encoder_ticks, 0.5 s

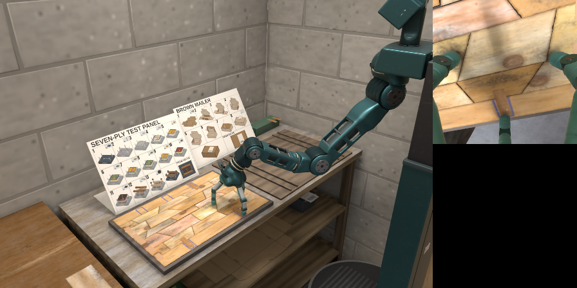R joints -59 39 78 -10 -77 -169, 387 469 38, 3 -1 -100, -69 -72 -1, 129, tips 0 -72 152, 63 36 152, -64 37 152. Torso joints 595. Base. Camera -465 1303 867, 67 -60 -44, -68 -74 -3
1375,2486,2933,1936,1174,126,129,0,-72,152,63,36,152,-64,37,152,595,0,0,2048

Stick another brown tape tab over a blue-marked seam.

1377,2487,2929,1936,1178,124,114,0,-72,152,62,36,152,-58,33,154,595,0,0,2048
